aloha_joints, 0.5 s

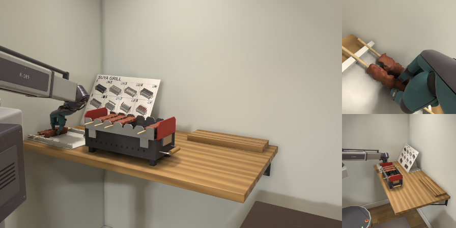R joints 8 74 167 47 -66 -89, 715 49 28, 7 13 -99, 43 89 14, 0, tips 16 41 120, 16 66 123, 7 33 79, -8 29 70, -16 30 60. Torso joints 682. Base. Camera -700 -584 427, 98 7 -20, 8 -100 3
[0.132, 1.299, 0.167, 0.827, -1.153, -1.553, 0.00, 0.016, 0.041, 0.120, 0.016, 0.066, 0.123, 0.007, 0.033, 0.079, -0.008, 0.029, 0.070, -0.016, 0.030, 0.060, 0.682, 0.000, 0.000, 0.000]

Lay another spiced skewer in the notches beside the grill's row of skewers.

[0.137, 1.395, 0.152, 0.790, -1.223, -1.478, 0.00, 0.022, 0.077, 0.095, 0.026, 0.017, 0.096, 0.007, 0.032, 0.071, -0.008, 0.028, 0.065, -0.016, 0.031, 0.057, 0.682, 0.000, 0.000, 0.000]
